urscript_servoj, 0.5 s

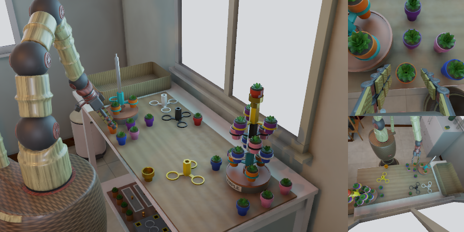R joints -37 16 40 98 -62 26 117, 535 245 70, 39 -18 -90, -41 -91 1, 67. Torso joints 237. Base. Camera -475 -963 992, 68 54 -50, 62 -79 -2
servoj([-0.6400, 0.2710, 0.7013, 1.7116, -1.0749, 0.4495, 2.0406])
rq_move(126)
set_torso([0.237])
set_base([0.000, 0.000, 0.0000])

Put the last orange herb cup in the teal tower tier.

servoj([-0.6386, 0.2730, 0.7245, 1.6967, -1.1012, 0.4413, 2.0677])
rq_move(169)
